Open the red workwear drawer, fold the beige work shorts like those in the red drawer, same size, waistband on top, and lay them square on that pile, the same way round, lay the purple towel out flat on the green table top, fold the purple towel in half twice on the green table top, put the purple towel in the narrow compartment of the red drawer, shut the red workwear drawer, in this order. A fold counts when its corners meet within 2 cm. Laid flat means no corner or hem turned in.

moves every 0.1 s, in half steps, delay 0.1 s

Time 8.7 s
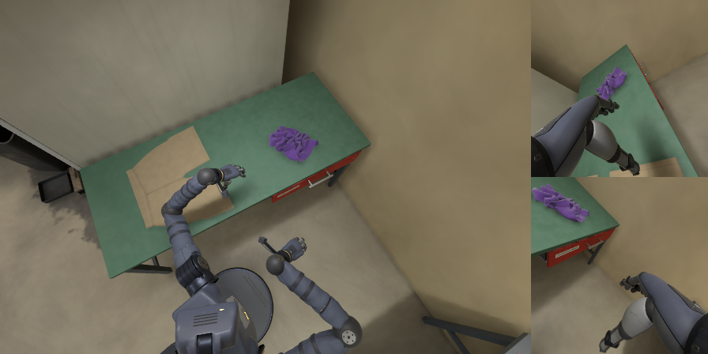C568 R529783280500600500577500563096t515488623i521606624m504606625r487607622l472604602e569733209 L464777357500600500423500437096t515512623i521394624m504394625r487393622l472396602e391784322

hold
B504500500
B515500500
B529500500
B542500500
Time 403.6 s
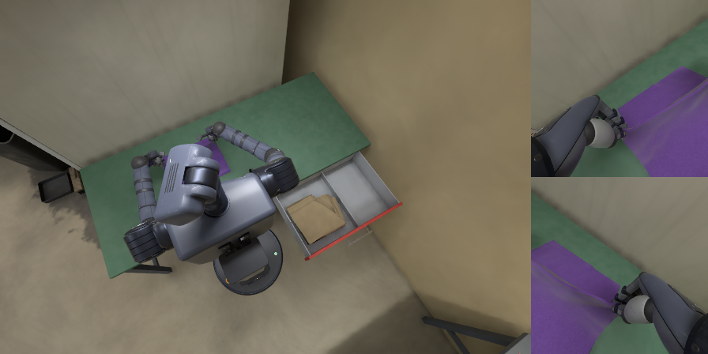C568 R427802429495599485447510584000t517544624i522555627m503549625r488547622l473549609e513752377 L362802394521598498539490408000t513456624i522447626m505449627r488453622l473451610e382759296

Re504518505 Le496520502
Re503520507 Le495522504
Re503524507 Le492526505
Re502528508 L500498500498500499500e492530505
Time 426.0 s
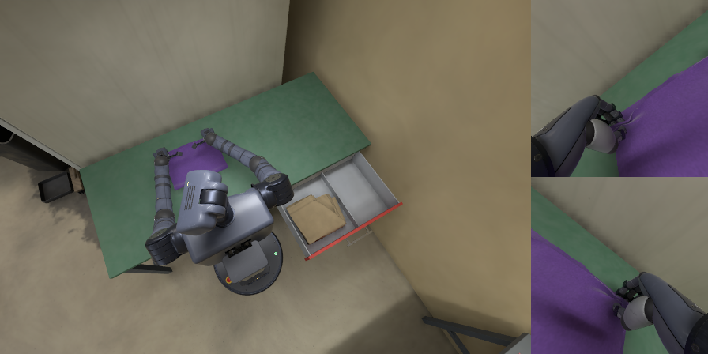C568 R411835449495599509453490587000t518546619i522562624m504559623r487559622l472562610e494780381 L354835418494599510547512413001t518455620i522438624m504440624r487440622l472438609e383787312

Rt503527484r500497500l500497500 L501500498t503472483i498522491m501510496r500503500l500503500
Li497523491m501511496r500503500l500503500
Rt502527484i495477491m501492497r500498500l500498500 Lt503472483
hold
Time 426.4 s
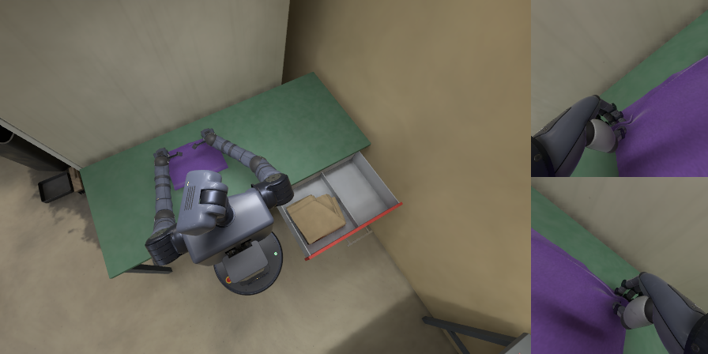C568 R411835449495599509453490587000t519547620i526562625m504557623r487556622l472559610e494780381 L354835418494599510547512413000t516455620i520438625m504441624r487444622l472442609e383787312

Rt502527483i494476490m500491496r500498500l500498500 Lt505471482i500524490m500511495r500501500
Rt502528483i495475490 Ll500501500
Rl500498500
Rm501491496r500499500 Lt505470482i501525490r500501500
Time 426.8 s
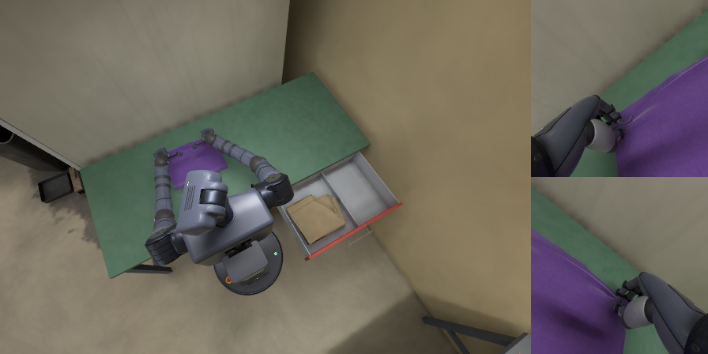C568 R411835449495599509453490587000t516548620i517563626m503556623r487555622l472556610e494780381 L354835418494599510547512413000t515455620i519438625m503441624r487445622l472443609e383787312

Rt505528483i502473489
Lm501512495
Rt504529482i501472488r500499500 Lr500501500l501501500
R501500498m501490496l500499500
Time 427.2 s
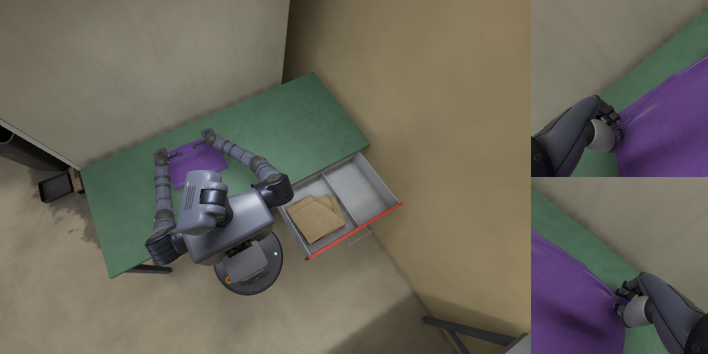C568 R411835449495599509453490587000t519548620i523563626m504556624r487554622l472556610e494780381 L354835418494599510547512413000t514455620i517438625m503441625r487446622l472443609e383787312

Lt507469481i503526489
hold
Rr500499500
Lm502512495l500501500
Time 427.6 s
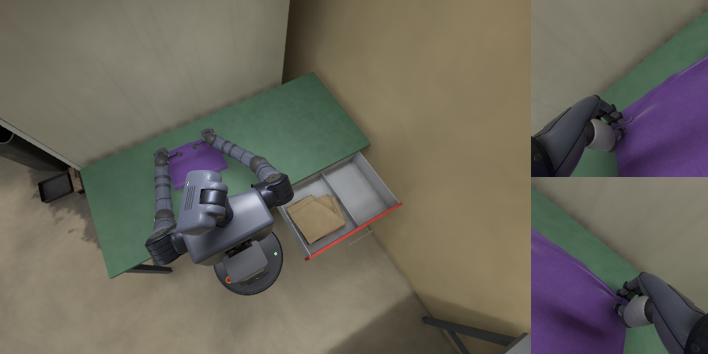C568 R411835449495599509453490587000t517548620i521563626m504555624r487553622l472555610e494780381 L354835418494599510547512413000t517454621i522438626m503441625r487446622l473444609e383787312

L501500498
Lm501513494
Lr500501500
hold
hold
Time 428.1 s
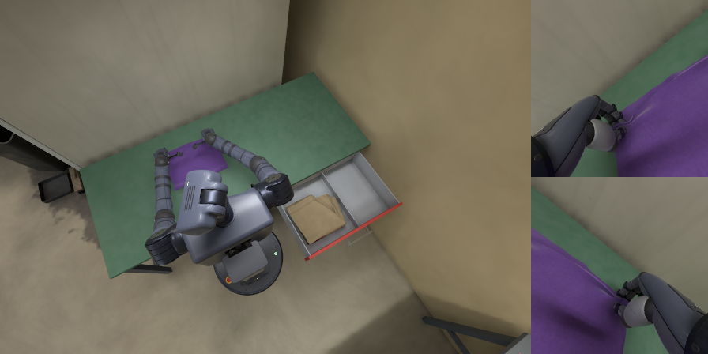C568 R411835449495599509453490587000t517548620i521563626m504555624r487552622l472555610e494780381 L354835417494599510548512413000t517454621i523438626m504441625r487447622l473445609e383787312

R500498500 L500498500e491496499
R500496500 L500496500e485494497
R500492500 L500492500e485494497
R501490498 L501490498498500499500e487496499
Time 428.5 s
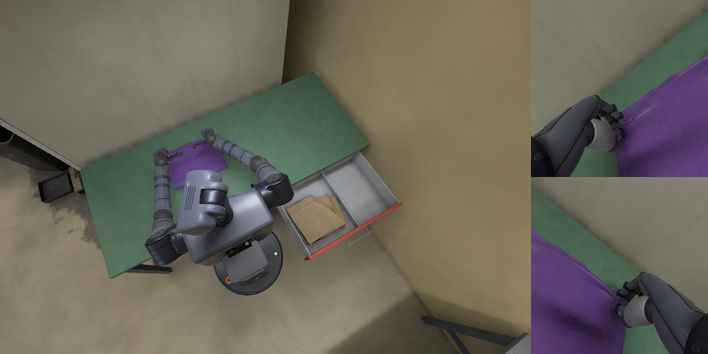C568 R411834449495599509453490587000t517548620i521563626m504555624r487552622l472555610e494780381 L354834417494599510547512413000t517454621i523438626m504441625r487447622l473445609e381786312

R502486497498500499500 L501484498e489496498
R502484497 L502482497498500499500e491496499
R501480498498500499500 L501480498498500499500e489494498
R502482497 L499482497e487494499
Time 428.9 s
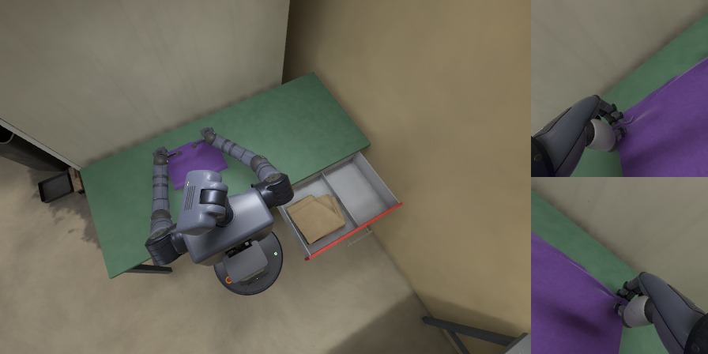C568 R412831448496600508453491588000t517548620i521563626m504555624r487552622l472555610e495780382 L354831417495599509548510413000t517454621i523438626m504441625r487447622l473445609e379785311

R502482497497500501500 L499482497498500499500e489494498
R502482497497500498500 L502484497e493496500
R501484498 L502486497498500499500
R501488498 L501488498
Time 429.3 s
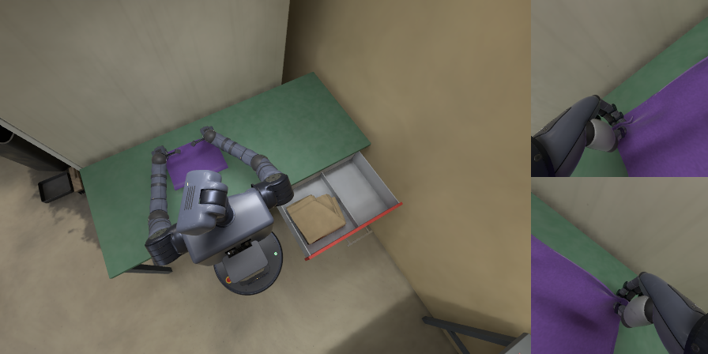C568 R412827448497600506452493588000t517548620i521563626m504555624r487552622l472555610e496779383 L354827416496600508548509413000t517454621i523438626m504441625r487447622l473445609e377784311

R501492498 L500490500
hold
R500498500 L500498500
hold
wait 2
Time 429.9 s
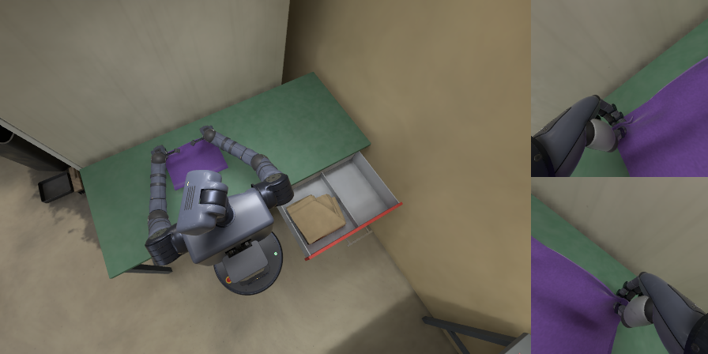C568 R412826448497600506452493588000t517548620i521563626m504555624r487552622l472555610e496779383 L354826416496600508548509413000t517454621i523438626m504441625r487447622l473445609e377784311

R501496498 L501496498
R502492497497500501500 L502492497498500499500
R504488493 L504488493
R505482492 L507480490
R509474487498500499500 L507474485498500499500
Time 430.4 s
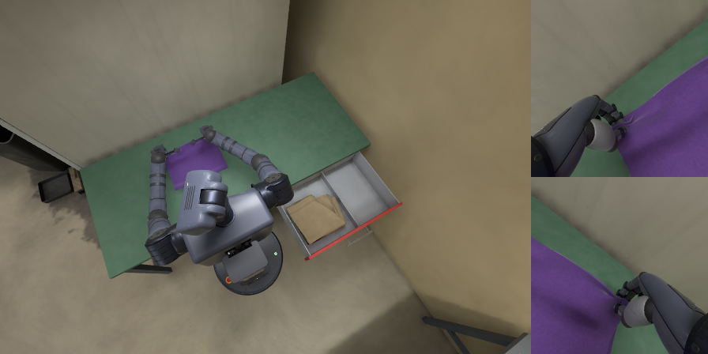C568 R412824447496600505452494588000t517548620i521563626m504555624r487552622l472555610e497779383 L355824415496600507548508413000t517454621i523438626m504441625r487447622l473445609e376784310

R509468482 L509470482
R510466480497500498500 L510468480497500498500
R512468482 L510466480
R511468483 L509466482
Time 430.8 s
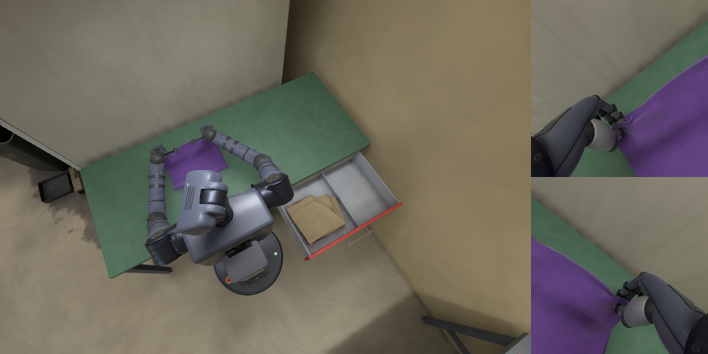C568 R415817443497600504452496588000t517548620i521563626m504555624r487552622l472555610e500779384 L357818411497600506548506413000t517454621i523438626m504441625r487447622l473445609e375785308

R510470480497500498500 L510468480496500500500
R511468479 L511470479
R512468477497500498500e513496509 L511470479497500498500
R512472477497500498500i499472488 L512472477
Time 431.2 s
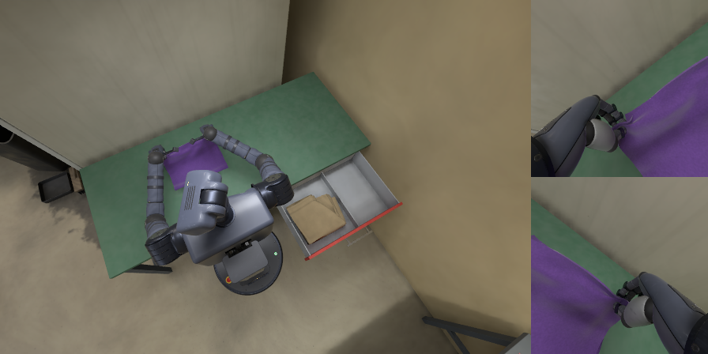C568 R417811439498600502452497588000t517548620i521563626m504555624r487552622l472555610e503779385 L359811407497600504548505412000t517455621i523438626m504441625r487447622l473445609e374785306

R512472477497500498500 L514472478497500498500
R510476480 L513476480
R508482484498500499500 L508482484497500498500
R507488490 L505488489
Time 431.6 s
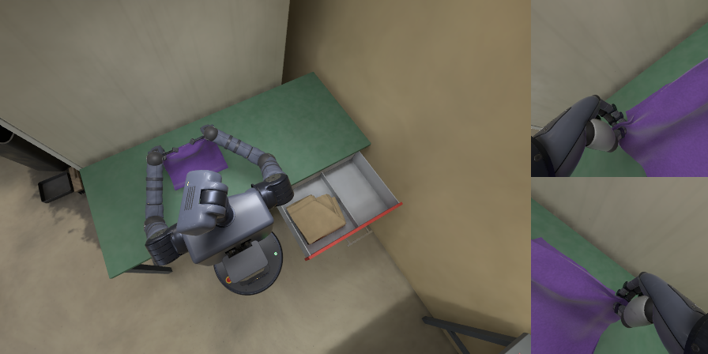C568 R419805434499600501452499588000t517548620i521563626m504555624r487552622l472555610e505779385 L362805403499600502548503412000t517455621i523439626m504441625r487447622l473445609e373786304

R503492495498500499500 L503492495
hold
hold
hold
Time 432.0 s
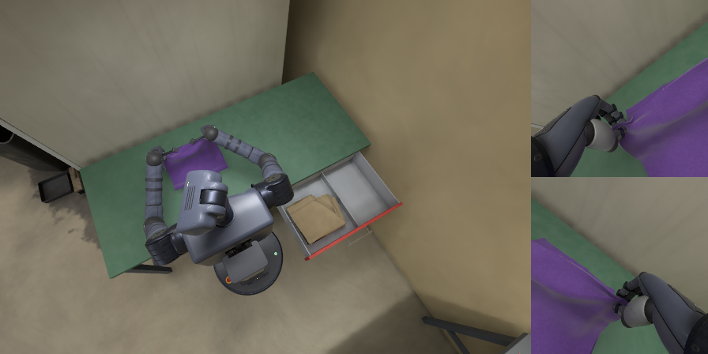C568 R420804433500600500452500588000t517548620i521563626m504555624r487552622l472555610e505779385 L363804402499600501548502412000t517455621i523439626m504441625r487447622l473445609e373786304

R501500498
hold
R500502500 L499500502
R498502503 L498502503
R496506507 L496506507
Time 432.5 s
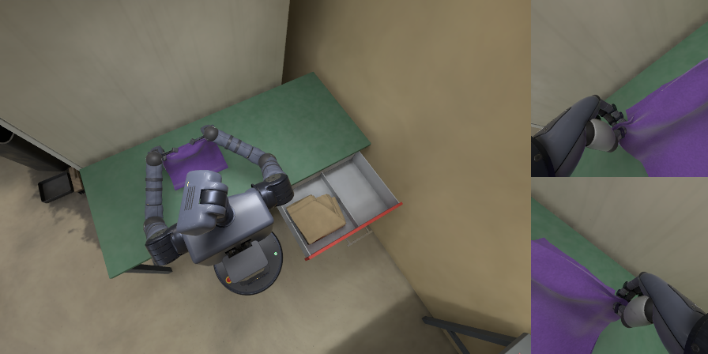C568 R420804433500600500452500588000t517548620i521563626m504555624r487552622l472555610e505779385 L362804402499600501548502412000t517455621i523439626m504441625r487447622l473445609e373785305

R493510510 L493510510
R493516515498500499500 L492516516
R490520520 L489522521498500499500
R489524521 L488524523
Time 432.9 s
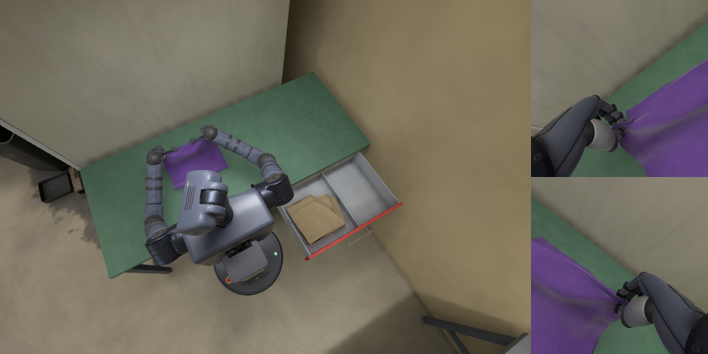C568 R419807435500600499452501588000t517548620i521563626m504555624r487552622l472555610e503779385 L361807404500600501548501412000t517455621i523439626m504441625r487447622l473445609e373785307

R490526520 L489524521
R491526518498500499500 L490524520500500500500
R490526515 L490526520498500499500
R490526515 L490526520
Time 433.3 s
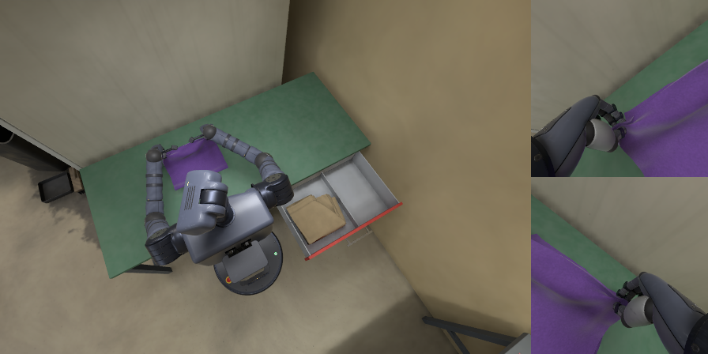C568 R416813440501600498452502588000t517548620i521563626m504555624r487552622l472555610e500778385 L358812409500600500548500412000t517455621i523439626m504441625r487447622l473445609e374783310

R492528516498500499500 L490528520498500499500
R492528516 L491528518
R493528515497500501500 L492530516498500499500
R494530513 L490530515
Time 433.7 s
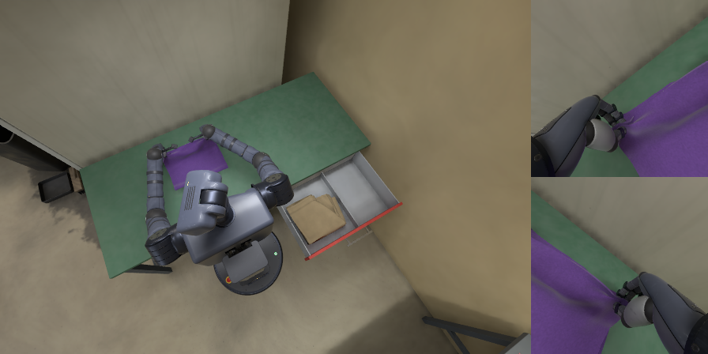C568 R414819443502600497452504588000t517548620i521563626m504555624r487552622l472555610e496777385 L356819413501600499548498412000t517455621i523439626m504442625r487447622l473445609e375782314

R492530512498500499500 L490528515498500499500
R491530513 L491530513
R493530515498500499500 L493530515497500501500
R494530513 L494530513
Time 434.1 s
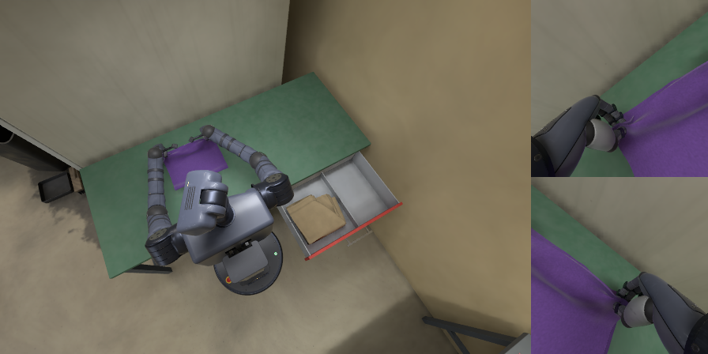C568 R413825446502600495452505588000t517548620i521563626m504555624r487552622l472555610e492776385 L354825416502600497548496412000t517455621i523439626m504442625r487447622l473445609e377780317

R495530511498500499500 L494530513498500499500
R495528508 L493528510
R494522506 L495522508
R497516505i499471488 L497516505
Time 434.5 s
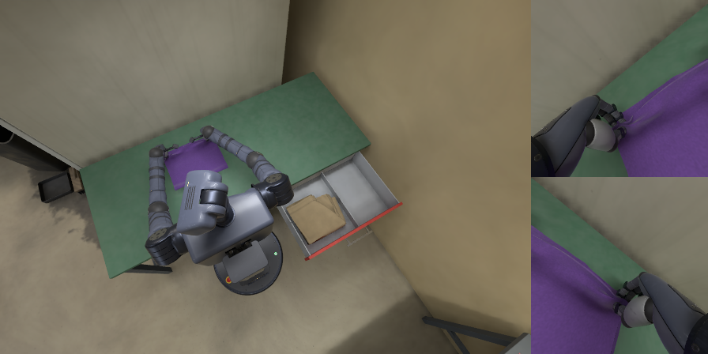C568 R412832448503600494452507587000t517548620i521563626m504555624r487552622l472555610e489775385 L353831419502600496548495412000t517455621i523439626m504442625r487447622l473445609e378779321

R500510504t503529481 L499510502
Rl501499500 L499504502500500500500
Rt504530481m501491496r500499500 L500502500
Ri499471487
